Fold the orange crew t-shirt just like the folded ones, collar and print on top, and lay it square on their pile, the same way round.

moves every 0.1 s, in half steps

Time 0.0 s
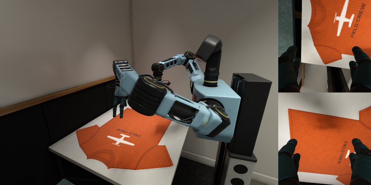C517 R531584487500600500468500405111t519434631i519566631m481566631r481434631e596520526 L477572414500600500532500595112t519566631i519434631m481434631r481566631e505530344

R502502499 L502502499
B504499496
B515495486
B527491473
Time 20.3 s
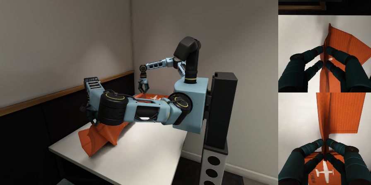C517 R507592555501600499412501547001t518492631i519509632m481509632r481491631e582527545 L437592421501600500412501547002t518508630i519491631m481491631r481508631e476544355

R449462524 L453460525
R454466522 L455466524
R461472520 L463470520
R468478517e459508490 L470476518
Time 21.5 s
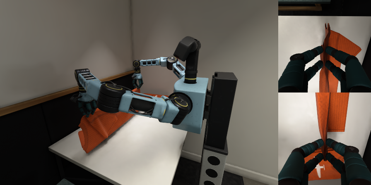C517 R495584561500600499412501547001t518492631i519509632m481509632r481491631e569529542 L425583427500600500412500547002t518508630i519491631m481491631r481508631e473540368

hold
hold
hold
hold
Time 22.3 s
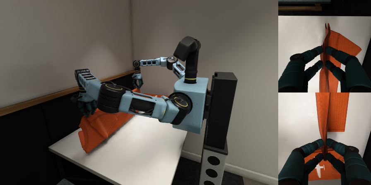C517 R495584561500600499412501547001t518492631i519509632m481509632r481491631e570529543 L425583427500600500412500547002t518508630i519491631m481491631r481508631e473540368

R513516491 L512518493
R517522491 L517524493
R522528490 L520530489
R524534489 L523534486
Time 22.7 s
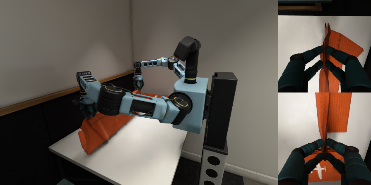C517 R497587560500600500412501547001t518492631i519509632m481509632r481491631e572529544 L427586426500600500412500547002t518508630i519491631m481491631r481508631e474541365

R527538485 L527538485
R532542484500502500500 L530542484
R534544483 L532544483
R535544481 L535544481500502500500
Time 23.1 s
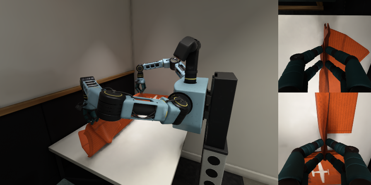C517 R502594557500600500412500547001t518492631i519509632m481509632r481491631e577530546 L432594423500600500412500547002t518508630i519491631m481491631r481508631e474544360

R535544479 L535544481
R537544480 L535546479
R537544480 L537546482
R537542480 L537544480
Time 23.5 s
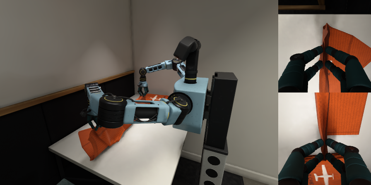C517 R507601554500600500412500548001t518492631i519509632m481509632r481491631e583532548 L437600421500600500412500548002t518508630i519491631m481491631r481508631e476547354

R537542480 L537542480
R539542480 L537542480e512510474
R539542480 L537542480e515508471
R540540479 L537542480
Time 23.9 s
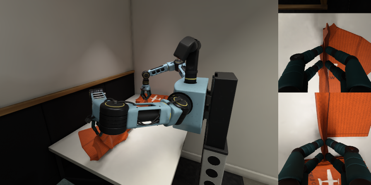C517 R513608551500600500412500548001t518492631i519509632m481509632r481491631e588534550 L443608417499600500412500548002t518508630i519491631m481491631r481508631e478550349

R540540479 L540540479
R540538479 L540540479
R540538479 L540540479
R540538479 L540538479
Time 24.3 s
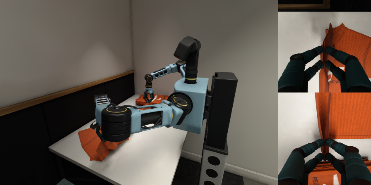C517 R520615547500600500412500548001t518492631i519509632m481509632r481491631e593537551 L450615413499600500412500548002t518508630i519491631m481491631r481508631e481552344

R540538479 L540538479
R542536479 L540536479
R542536479 L540536479
R542536479 L540536479
